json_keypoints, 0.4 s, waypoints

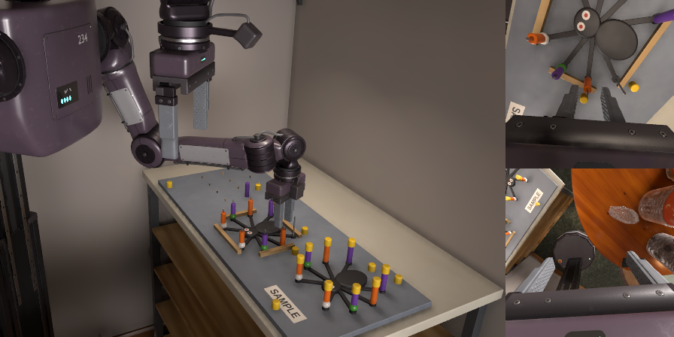R 454 -235 497, 0 0 -100, 0 -100 0, 110. L 523 278 94, 0 1 -100, 42 91 1, 34. Base. Camera 694 -865 745, -20 89 -40, 97 24 4
{"right": {"points": [454.7, -234.7, 617.2, 454.4, -169.7, 497.2, 454.4, -299.7, 497.1]}, "left": {"points": [522.9, 277.2, 214.0, 534.4, 302.4, 94.2, 511.8, 253.4, 93.8]}, "base": [0.0, 0.0, 0.000]}

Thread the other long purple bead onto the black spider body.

{"right": {"points": [454.2, -233.7, 617.5, 453.9, -168.7, 497.5, 453.8, -298.7, 497.5]}, "left": {"points": [442.2, 402.8, 222.8, 453.4, 427.7, 102.9, 430.9, 378.6, 102.8]}}
